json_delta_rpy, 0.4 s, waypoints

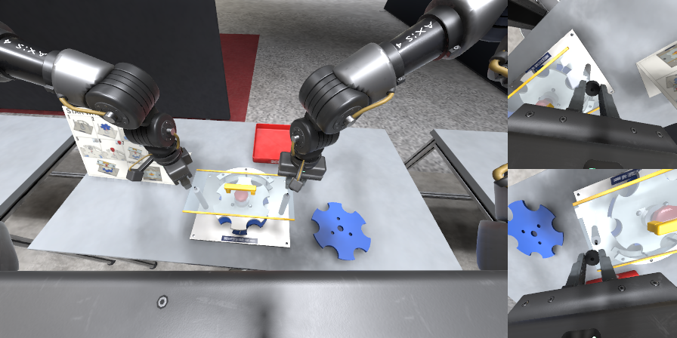R 381 -120 196, 0 0 -100, 16 99 0, 24. L 396 212 193, 0 0 -100, 79 61 0, 24. Base. Head 0 54. Camera 122 0 640, 58 0 -81, 0 -100 0

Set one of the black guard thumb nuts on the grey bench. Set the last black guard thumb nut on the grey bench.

{"right": {"position": {"x": 36.5, "y": -41.5, "z": -10.8}, "rotation": {"roll": -0.5, "pitch": 0.0, "yaw": -45.1}, "grip": 0.00}, "left": {"position": {"x": 6.2, "y": 59.0, "z": -25.1}, "rotation": {"roll": 0.2, "pitch": 0.0, "yaw": -47.2}, "grip": 0.00}, "base": {"forward": 0.0, "left": 0.0, "turn_left": -0.1}, "head": {"pan": 0.2, "tilt": 0.0}}
